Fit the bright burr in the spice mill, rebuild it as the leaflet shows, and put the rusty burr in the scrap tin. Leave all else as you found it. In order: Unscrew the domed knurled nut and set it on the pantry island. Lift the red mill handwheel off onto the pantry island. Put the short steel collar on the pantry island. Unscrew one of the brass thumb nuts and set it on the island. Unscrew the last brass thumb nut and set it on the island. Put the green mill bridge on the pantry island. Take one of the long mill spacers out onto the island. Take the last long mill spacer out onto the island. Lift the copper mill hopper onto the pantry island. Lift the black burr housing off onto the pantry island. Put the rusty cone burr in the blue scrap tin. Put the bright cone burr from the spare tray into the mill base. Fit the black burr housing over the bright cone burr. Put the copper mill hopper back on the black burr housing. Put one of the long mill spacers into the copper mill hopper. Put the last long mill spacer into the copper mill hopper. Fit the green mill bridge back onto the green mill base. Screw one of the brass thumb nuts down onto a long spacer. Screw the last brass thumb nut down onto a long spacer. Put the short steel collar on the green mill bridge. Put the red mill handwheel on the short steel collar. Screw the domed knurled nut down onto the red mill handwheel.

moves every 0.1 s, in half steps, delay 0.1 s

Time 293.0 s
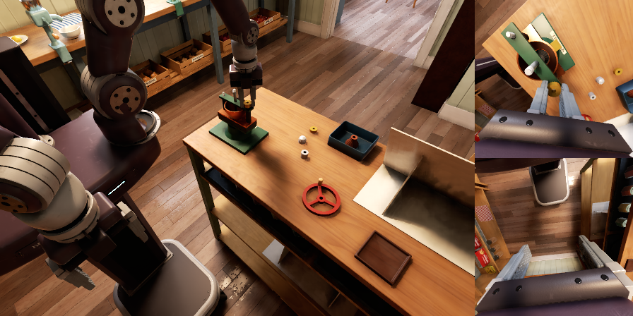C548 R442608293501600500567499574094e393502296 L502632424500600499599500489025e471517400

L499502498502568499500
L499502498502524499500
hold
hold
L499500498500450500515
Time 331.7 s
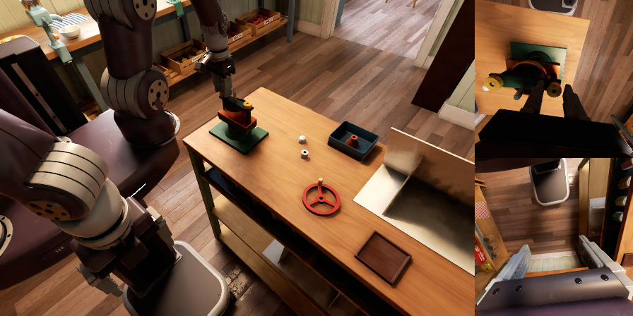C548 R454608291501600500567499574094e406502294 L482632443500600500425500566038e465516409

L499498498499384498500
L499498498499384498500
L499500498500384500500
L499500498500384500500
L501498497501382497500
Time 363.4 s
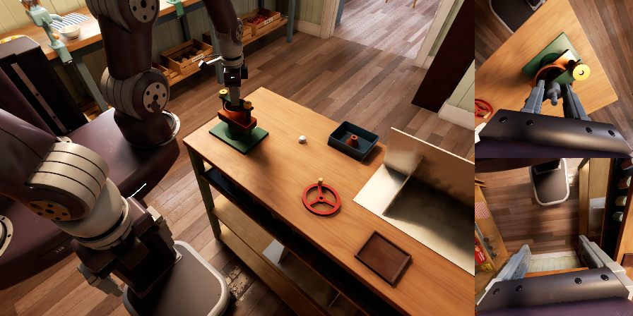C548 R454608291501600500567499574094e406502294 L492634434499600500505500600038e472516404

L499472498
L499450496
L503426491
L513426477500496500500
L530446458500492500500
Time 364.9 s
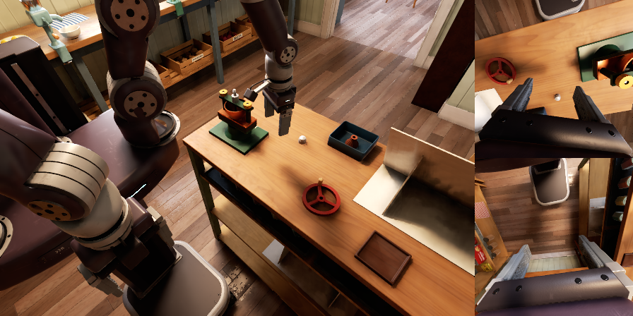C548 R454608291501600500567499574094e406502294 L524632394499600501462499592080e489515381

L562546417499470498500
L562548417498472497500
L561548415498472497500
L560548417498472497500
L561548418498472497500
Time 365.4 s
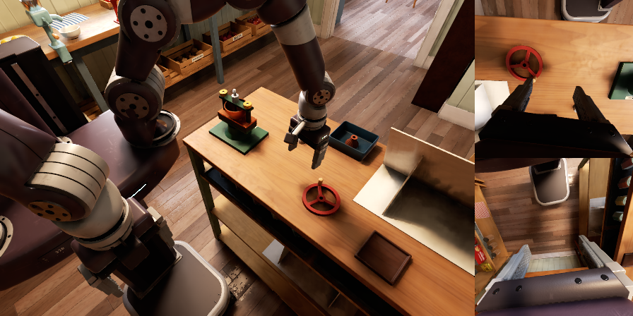C548 R454609290501600500567499574094e406502294 L541645372499600501438498579080e504529369

L559550419498472497500
L547544434498476497500
L530532456499480498500
L517518474499488498500
L505508489
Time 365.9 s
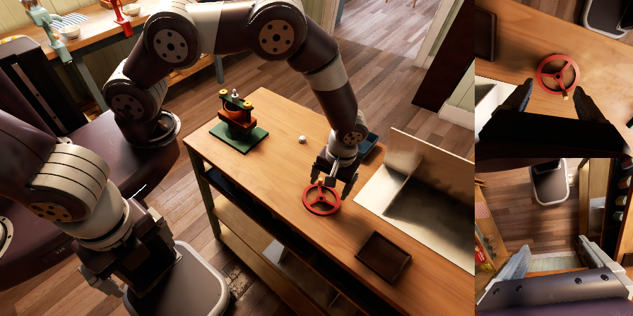C548 R455609290501600500567499574094e406502294 L555657354499600501421498562080e514544358

L498500497498498497500
hold
hold
L498516501
L498536501500498500500
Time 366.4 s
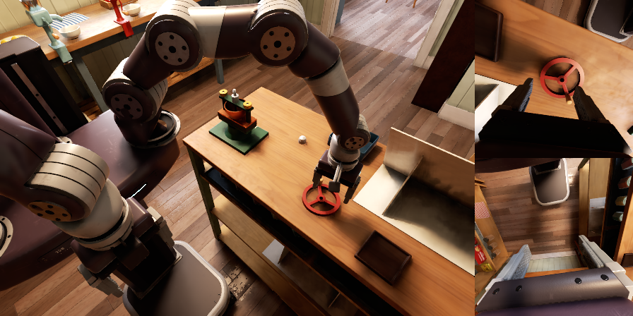C548 R454609290501600500567499574094e406502294 L556658353500600500420500560080e515545358

L497550499
L497554499
L496540501
L496522501
L497510499
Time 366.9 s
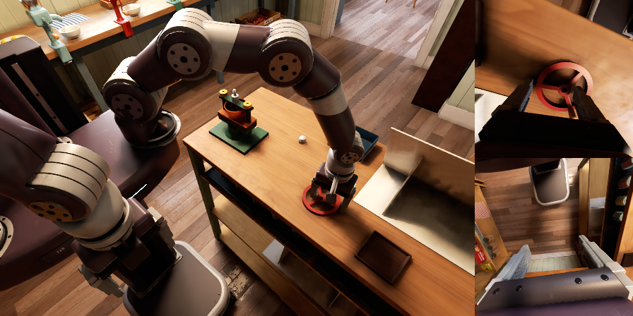C548 R455609290501600500567499574094e406502294 L556671353500600500419499559080e518555357

L497502499
hold
L497498499500500500460
L497498499500500500460
L497498499500500500460
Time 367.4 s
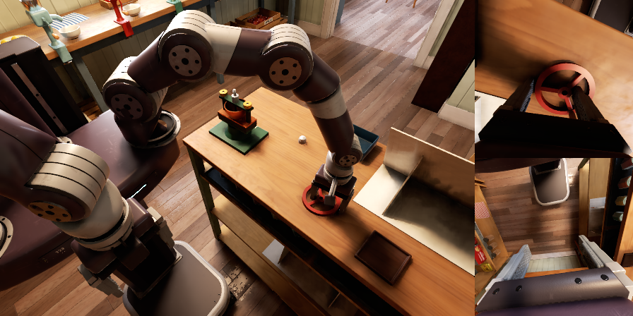C548 R454609290501600500567499574094e406502294 L556672353500600500419500559068e518557357

L497498499500500500490
L497498499500500500490
L497498499500500500490
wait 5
L498484501
L495466503500498500500
L483446521500494500500
L467432541500490500500
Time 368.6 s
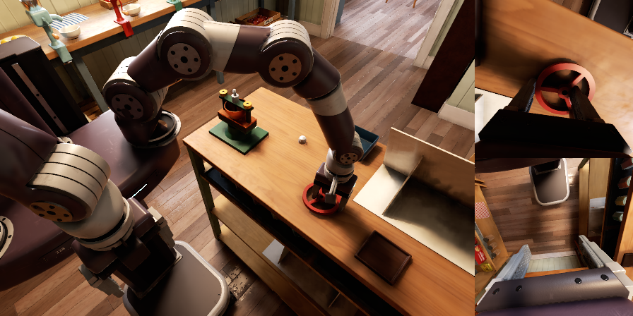C548 R455609290501600500567499574094e406502294 L556669353500600500419500559068e517554358

L455428559500484500500
L448432569501478502500
L444434574501476502500
L445438576501476502500
L443440577501476502500
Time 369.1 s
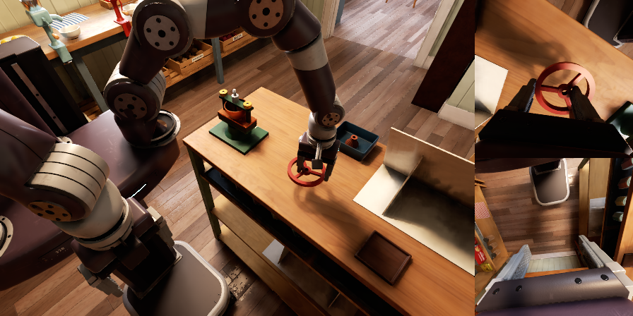C548 R454609291501600500567499574094e406502294 L545652369501600500411501545068e508535368

L441440578501476502500
L441440578501476502500
L441442578501476502500
L440444579502476503500
L441444581502476503500
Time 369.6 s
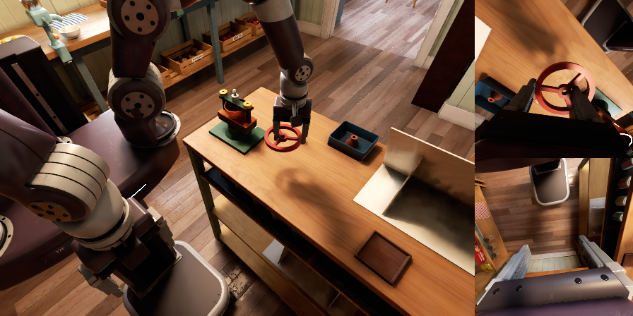C548 R454609290501600500567499574094e406502294 L530637390501600499403501523068e494520380

L441444581501476502500
L441446581501476502500
L439448582501476502500
L438452583501474502500
L436458584502474503500
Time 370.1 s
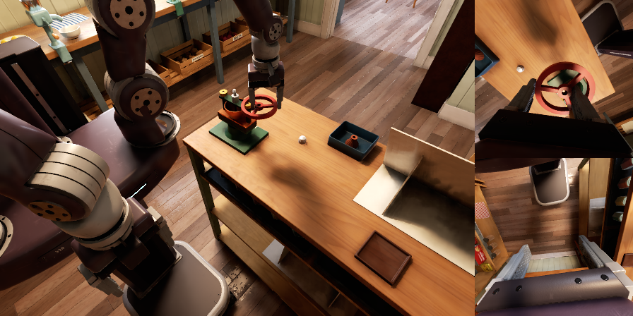C548 R454609291501600500567499574094e406502294 L512621414501600499400501498068e475509389

L438464583502476503500
L443480577501476502500
L451498564501478502500
L470514542503482501500
L486520519503486501500
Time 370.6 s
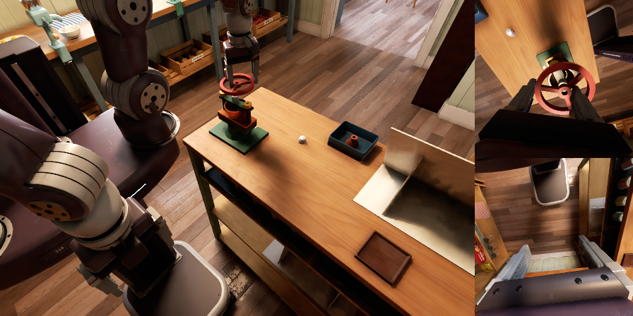C548 R454608291501600500567499574094e406502294 L498617434500600499403500477068e469509397

L494512506501492502500
hold
hold
hold
L498502497
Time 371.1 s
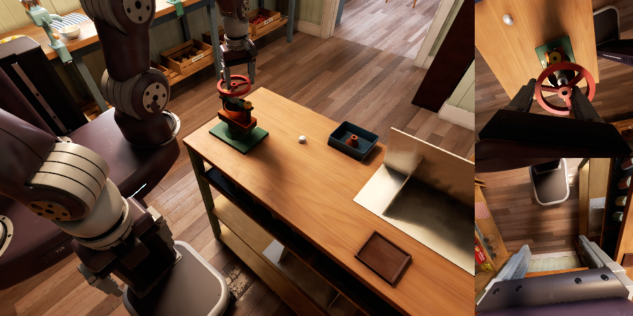C548 R454608291501600500567499574094e406502294 L497620435500600500404500472068e470510399

L498506497503502501500
L498508497
L498510497
L498510497
L499510498
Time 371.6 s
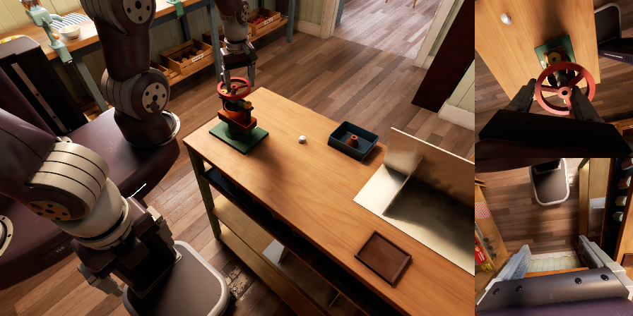C548 R454608291501600500567499574094e406502294 L497623435500600501404500473068e470511399

hold
L499498498
hold
hold
hold
L499506498
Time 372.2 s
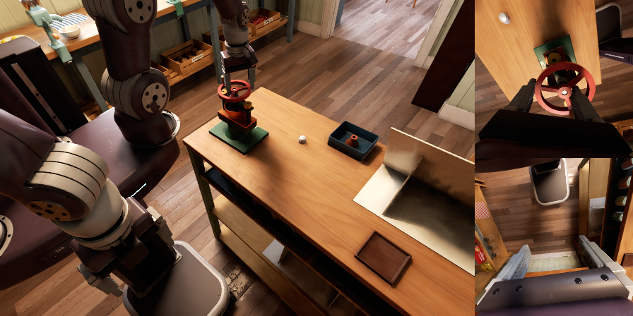C548 R454608291501600500567499574094e406502294 L497624435500600501404500473068e471512400

L499514498
L499514498
L498510497
L498504497
hold
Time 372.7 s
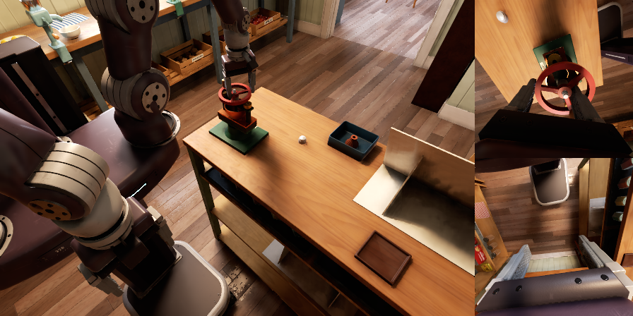C548 R454608291501600500567499574094e406502294 L497628435500600501404500473068e472514402

hold
hold
L496502498500500500514
L496498498499500498512
L499484498
L501466497
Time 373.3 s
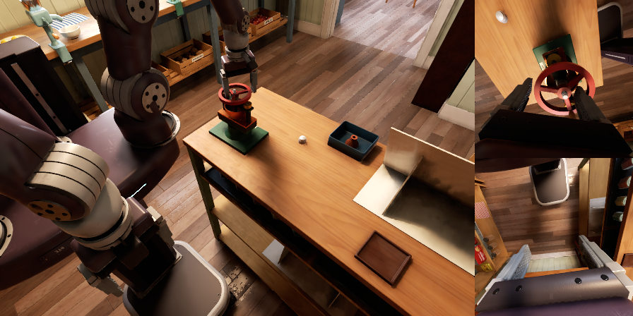C548 R454609291501600500567499574094e406502294 L497628435500600500404500473080e472513401

L514450493500496500500
L532446486500490500500
L560466479500486500500
L585494472500482500462
L595518470500482500500
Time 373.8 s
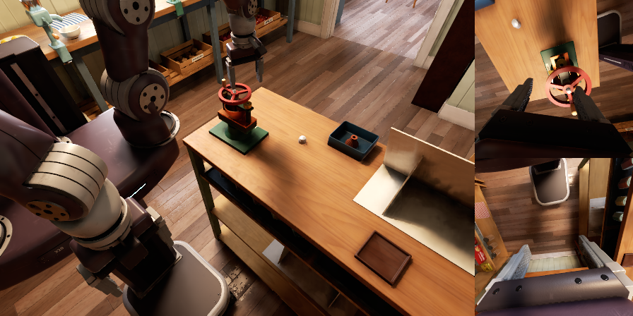C548 R454608290501600500567499574094e406502294 L504617432500600501406500467080e472510396

L597534469499482498500
L596546467499480498500
L591554468499480498500
L586562471499480496500
L579572474499480496500
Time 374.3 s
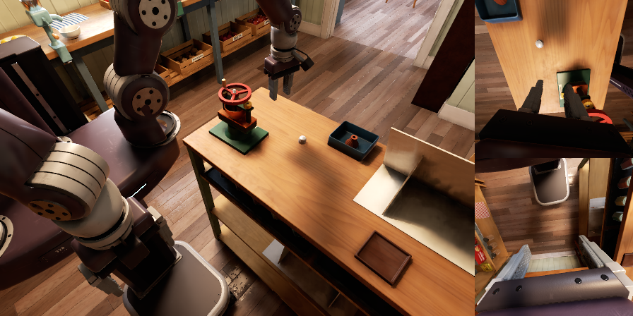C548 R454608291501600500567499574094e406502294 L533629424499600500414499448042e494524397

L566584477501480497500
L557592481501482497500
L540596485501482497500
L525594490501480497500
L511574495499484496500
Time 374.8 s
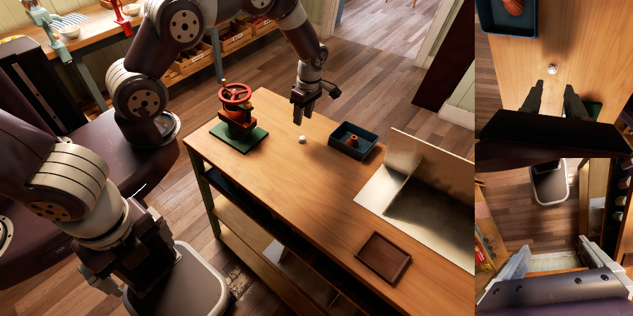C548 R454609291501600500567499574094e406502294 L549653419498600500425499433042e509546398

L501550497499490496500
L497524499501494497500
L497506499
hold
hold
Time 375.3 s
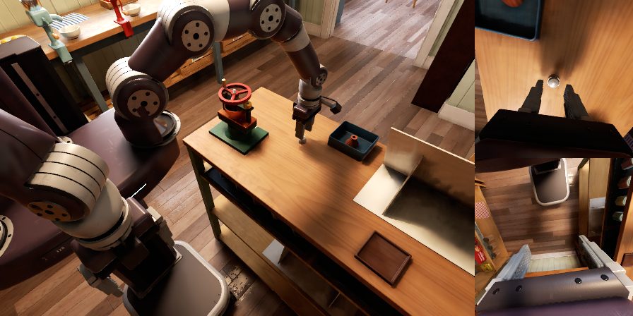C548 R454609290501600500567499574094e406502294 L550663418500600500430500428042e510552399

hold
hold
hold
L496498501
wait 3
L500508500
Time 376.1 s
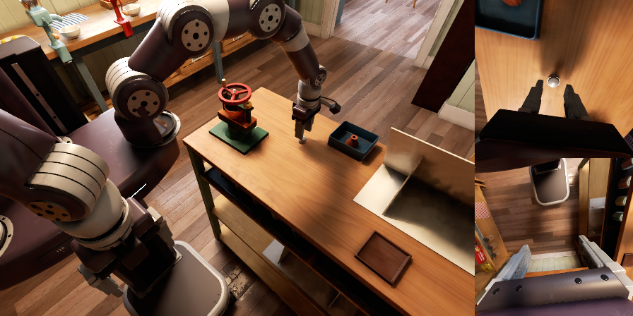C548 R454609291501600500567499574094e406502294 L550663419500600500430500428042e510552399

L500522500
L499530498
L499532498
L497524499
L497514499
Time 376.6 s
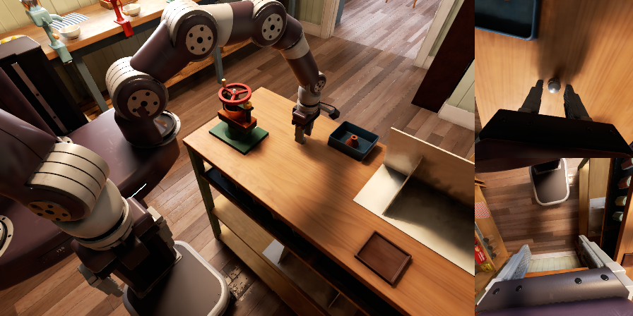C548 R454609291501600500567499574094e406502294 L550669418500600500430500428042e511557399

L497506499
L497502499
hold
hold
L499498498500500500460
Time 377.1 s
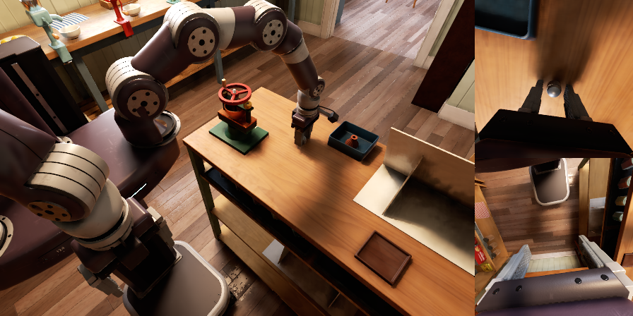C548 R454609290501600500567499574094e406502294 L550672419500600500430500428042e512559400

L499498498500500500460
L497498499502500499463
hold
L497498499500500500500
hold
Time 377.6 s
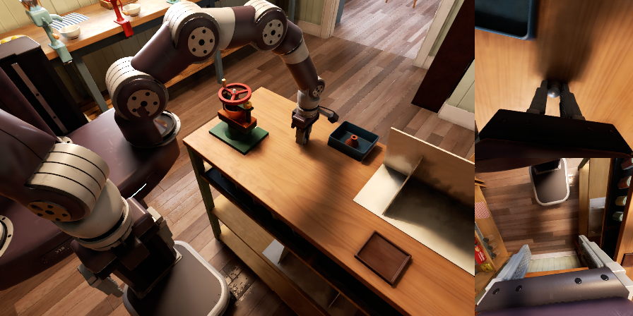C548 R454609290501600500567499574094e406502294 L550672419500600501430501428026e512559399

hold
L497484499
L497464499
L493436500500490500500
L484414501500478500500
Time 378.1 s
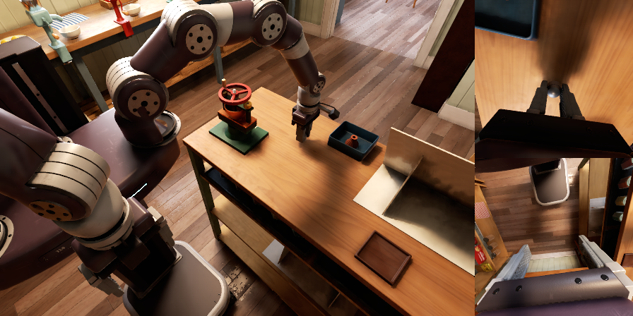C548 R455609291501600500567499574094e406502294 L550667419500600500431500428026e511556399

L473406506500466500500
L459406511498456501500
L447410511498452501500
L438416515498450501500
L430422518498450501500
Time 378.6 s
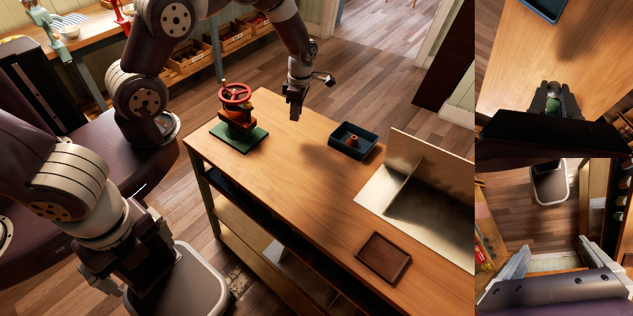C548 R454609291501600500567500574094e406502294 L540642421501600501462501407026e501534398

L424430520499450503500
L419436519499450503500
L415440521499450503500
L412444523498450501500
L409448523498450501500
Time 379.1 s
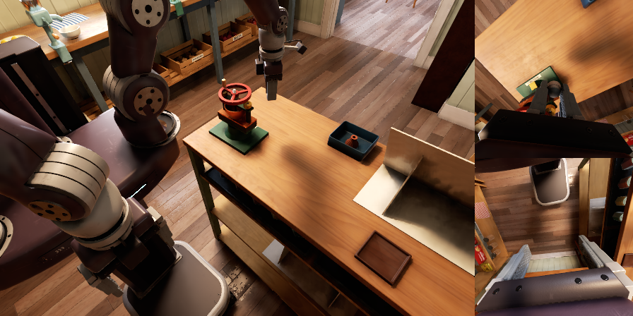C548 R454609291501600500567500574094e406502294 L519625427501600500509500400026e484517397

L408454521499450503500
L406462522499450503500
L420480520501452502500
L436498516501454502500
L458514509499462503500
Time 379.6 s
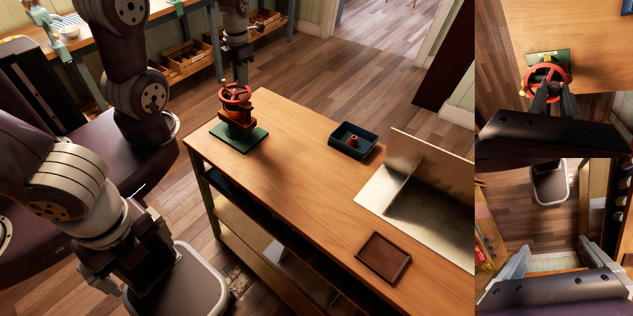C548 R454608291501600500567499574094e406502294 L496616433501600500552500415026e468508395

L481520503499472503500
L493514500501484502500
hold
hold
hold
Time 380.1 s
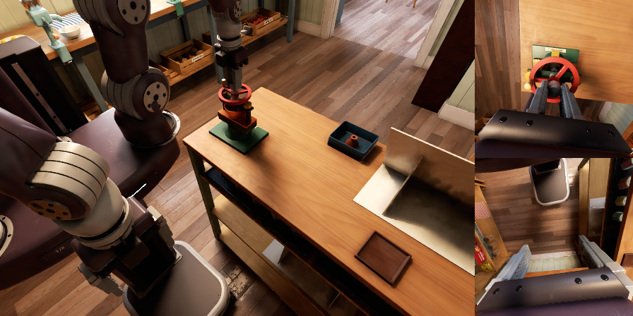C548 R454608291501600500567499574094e406502294 L492619434500600500567500425026e467509397

hold
hold
L500502500
L500506500
L500510500498500501500
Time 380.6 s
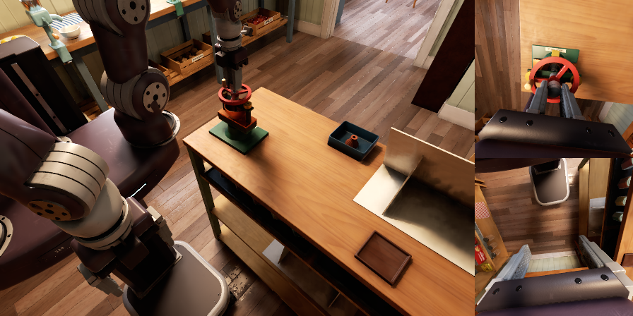C548 R454608291501600500567499574094e406502294 L492620434500600500567500425026e467509397

L499512498
L499510498
L497506499
L499504498
hold
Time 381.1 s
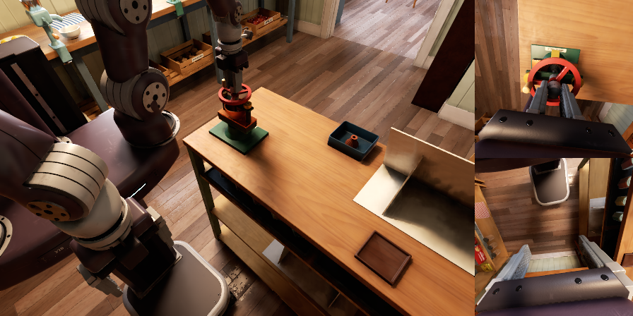C548 R454608290501600500567499574094e406502294 L492622434499600499567500425026e468510399

hold
L499504498500548500500
L499504498500598500500
L499504498500616500500
L497504499500616500500
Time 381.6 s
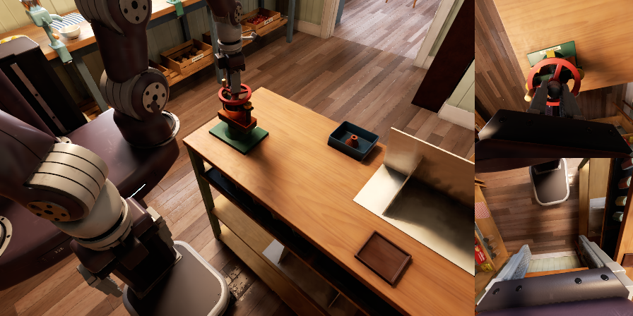C548 R454609291501600500567499574094e406502294 L492622434499600500525500403026e468510399

L497504499501616502500
L498504501501618502500
L498504501501618502500
L500504500500616500500
L500504500500618500500
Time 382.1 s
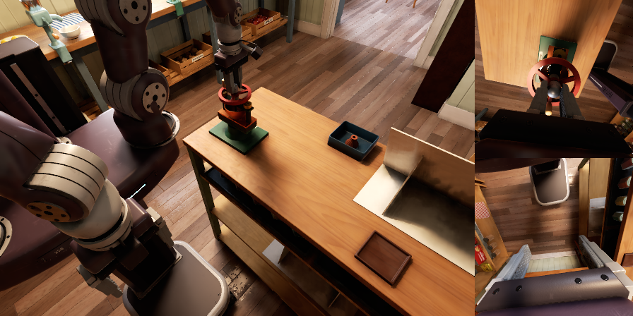C548 R454609290501600500567499574094e406502294 L492622434500600501424500435026e468510398

L500504500501618502500
L500504500501616502500
L500504500501618502500
L500504500501618502500
L500504500501616502500
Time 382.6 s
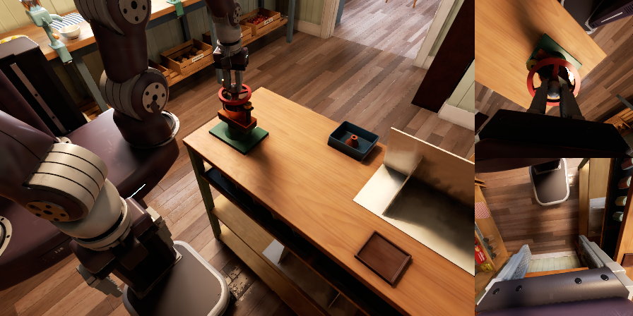C548 R454608290501600500567499574094e406502294 L492622434501600501413500550026e468510398

L500504500501616502500
L500504500501616502500
L500504500501618502500
L500504500501618502500
L500504500501618502500
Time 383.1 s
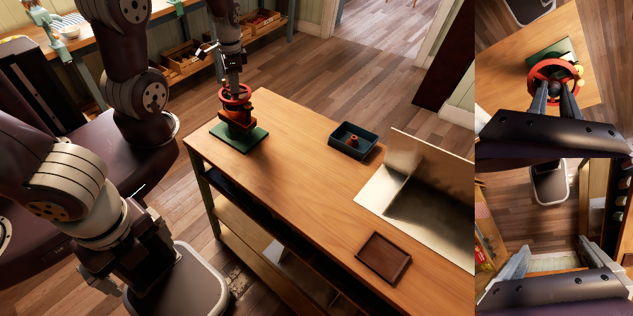C548 R454608290501600500567499574094e406502294 L492623434501600500495500600026e468510399

L500504500501618502500
L500504500500616500500
L500504500500616500500
L499504498503618501500
L499504498503618501500
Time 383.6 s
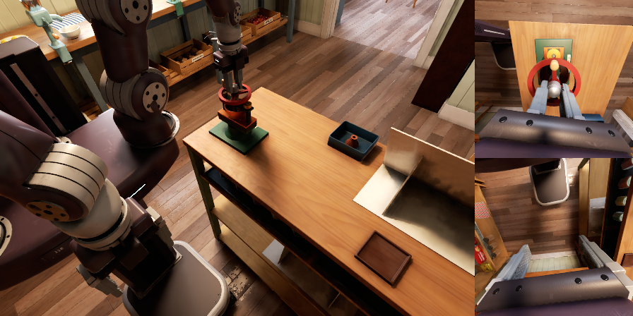C548 R454608290501600500567499574094e406502294 L492623434500600499587500549026e468510399

L499504498500618500500
L499504498500610500500
L499504498500566500500
L499502498500524500500
hold
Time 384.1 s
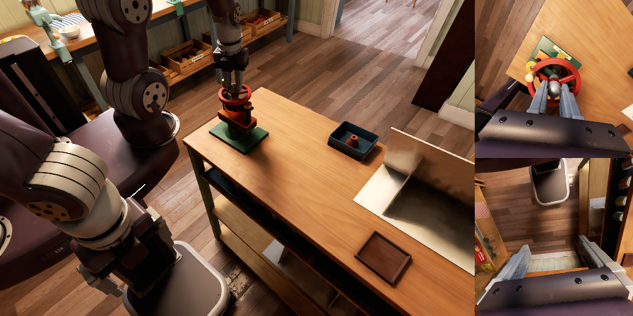C548 R454608291501600500567499574094e406502294 L492623434500600499594500467026e468510399

hold
L499502498500450500514
L499500498500400500512
L499498498499384498500
L499498498499382498500
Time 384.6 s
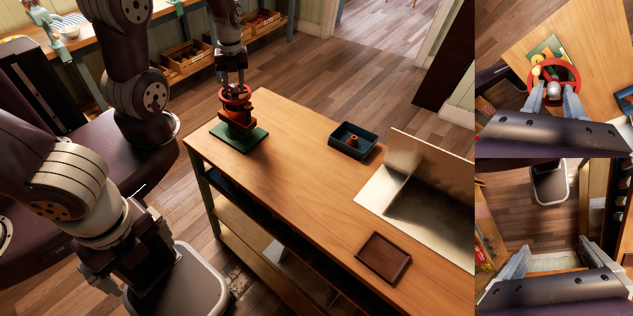C548 R454608291501600500567499574094e406502294 L492623434500600499599500513038e468511399

L496498498500382500500
L498498497500384500500
L499498498499384498500
L500498500499384498500
L500498500500384500500
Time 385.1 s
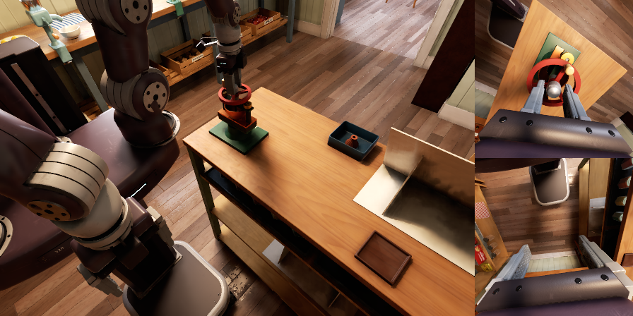C548 R454608291501600500567499574094e406502294 L492623434501600500520500598038e467510399

L499498498500382500500
L498498497499382498500
L499498498499384498500
L499498498499384498500
L499500498499384498500
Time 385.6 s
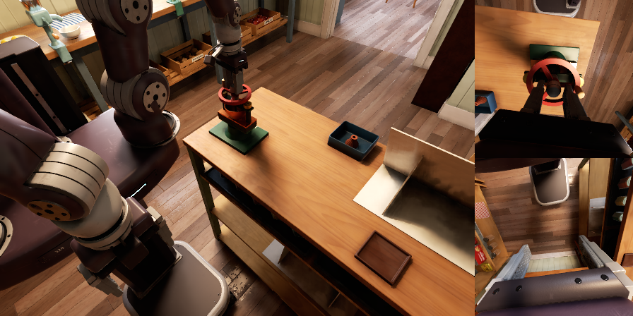C548 R454608291501600500567499574094e406502294 L492623434501600501428500569038e468510399

L499500498500384500500
L499498498500382500500
L499498498501382497500
L499498498501384497500
L498498497499384498500
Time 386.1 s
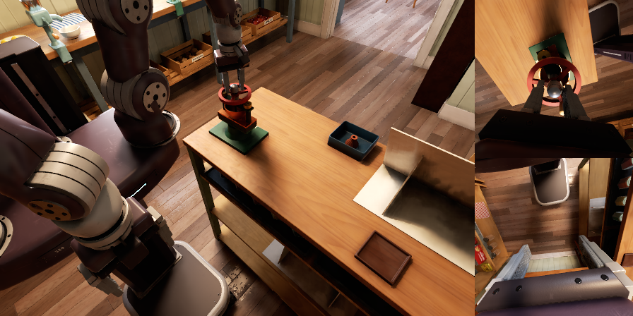C548 R454608291501600500567499574094e406502294 L492623434500600501406500465038e468510399

L499498498499400498462
L499498498500482500500
L499498498501572502500
L500498500501612502500
L500498500500618500500
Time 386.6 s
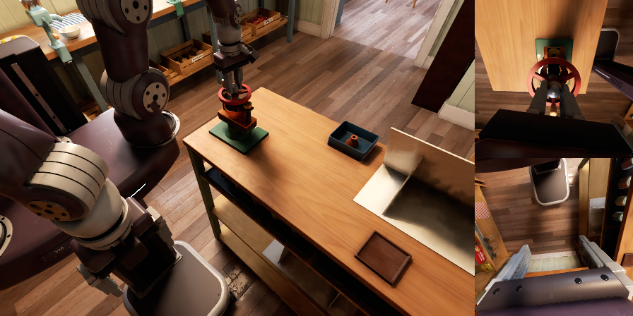C548 R454608291501600500567499574094e406502294 L492623434500600501413500451027e468510399

L500498500500618500500
L499498498501618502500
L499498498503616501500
L499498498501616502500
L499498498501616502500
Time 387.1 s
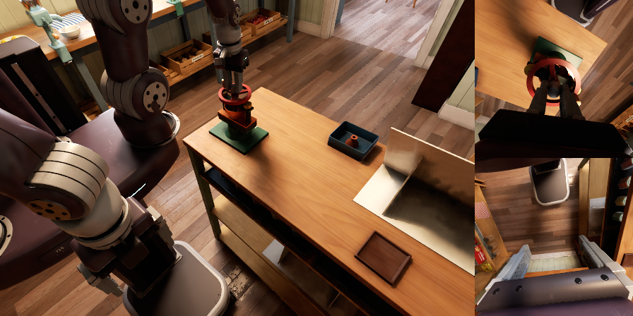C548 R454608291501600500567499574094e406502294 L492623434501600501418500557027e468510399

L499498498501618502500
L499498498501618502500
L497498499503618501500
L497498499503618501500
L497498499503616501500
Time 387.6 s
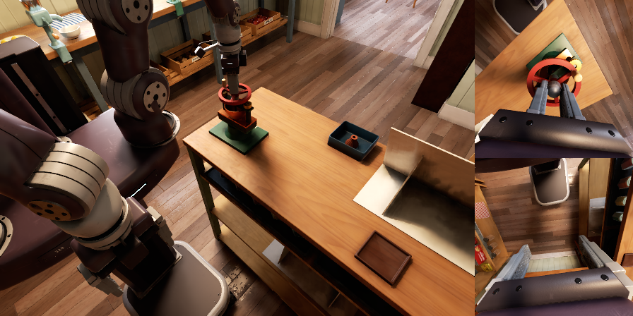C548 R454608291501600500567499574094e406502294 L492623434501600499527501596027e468510399

L497498499503616501500
L497498499503618501500
L498498501503618501500
L498498501503616501500
L498498501503618501500
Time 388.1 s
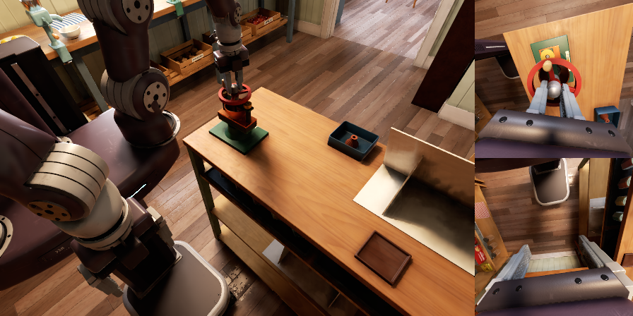C548 R454608291501600500567499574094e406502294 L492623434500600498596500528027e468511399

L498498501502608499500
L498498501502566499500
L498498501502524499500
hold
hold
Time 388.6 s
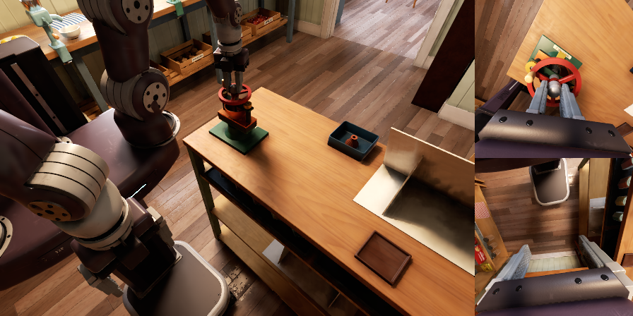C548 R454609291501600500567499574094e406502294 L492623434500600499594500465027e468511399

L500498500502448499515
L500498500502398499511
L499498498501382497500
L498498497499382498500
L498498497500382500500
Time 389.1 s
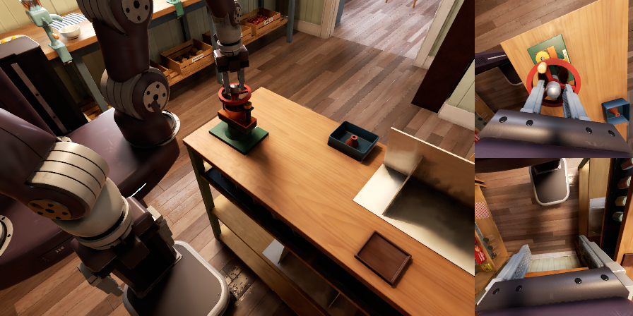C548 R454608291501600500567499574094e406502294 L492623434501600499594499535038e468510399

L499498498500384500500
L499498498499384498500
L499498498499382498500
L499498498500382500500
L499498498500384500500
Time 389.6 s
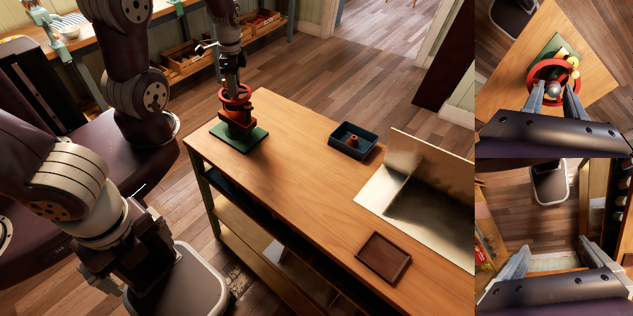C548 R454608291501600500567499574094e406502294 L492623434501600500509500600038e468510399

L499498498499384498500
L499500498499384498500
L497500499499384498500
L499498498500382500500
L499498498500382500500
